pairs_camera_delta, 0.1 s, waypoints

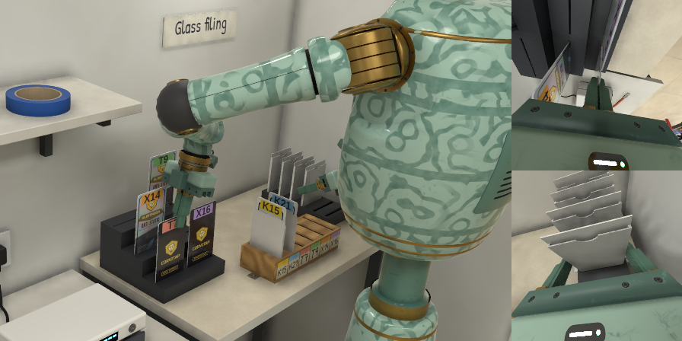R 159 42 2047, -70 24 67, 63 -23 74, 93. L -167 109 1578, -26 95 17, 77 31 -56, 1. Base. Camera 875, 10 -92 -38

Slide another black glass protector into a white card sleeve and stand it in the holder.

R: position x=-6 y=-34 z=-25 rotation rx=+0.1 ry=-0.4 rz=-0.2 grip=-10 | L: position x=-3 y=-69 z=-18 rotation rx=+0.3 ry=-0.3 rz=+0.1 grip=-1 | base forward=+0 left=-1 turn_left=+0.0
